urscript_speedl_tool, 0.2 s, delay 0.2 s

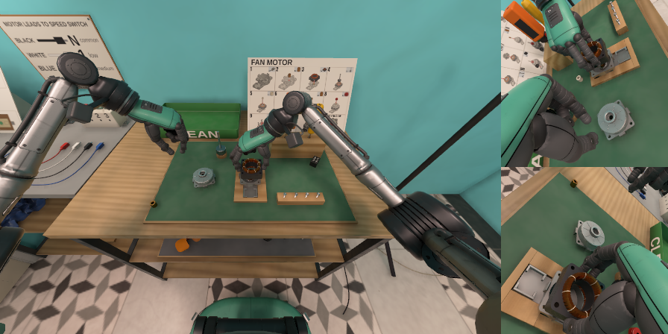R 3 376 348, 1 100 0, -100 1 1, 61, tips 15 10 125, 24 85 125, 6 85 125, -11 42 56, -22 42 51. L -201 301 339, 0 100 0, -97 0 -25, 4, tips 15 -33 124, 16 -61 126, 6 -44 74, -10 -40 66, -22 -39 59. Base. Head 0 39. Camera 455, 0 74 68, 100 0 0

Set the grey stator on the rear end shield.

speedl(in_tool([0.003, 0.003, -0.003, 0.00, 0.00, 0.00]), a=5) # right
rq_move(134) # right
set_thumb([0.000, 0.000, 0.000]) # right
set_index([0.000, 0.000, 0.000]) # right
set_middle([0.000, 0.000, 0.000]) # right
set_ring([0.000, 0.000, 0.000]) # right
set_little([0.000, 0.000, 0.000]) # right
speedl(in_tool([0.000, 0.000, 0.000, 0.00, 0.00, 0.00]), a=5) # left
rq_move(244) # left
set_thumb([0.000, 0.000, 0.000]) # left
set_index([0.000, 0.000, 0.000]) # left
set_middle([0.000, 0.000, 0.000]) # left
set_ring([0.000, 0.000, 0.000]) # left
set_little([0.000, 0.000, 0.000]) # left
set_base([0.000, 0.000, 0.00])
set_head([0.00, 0.00])
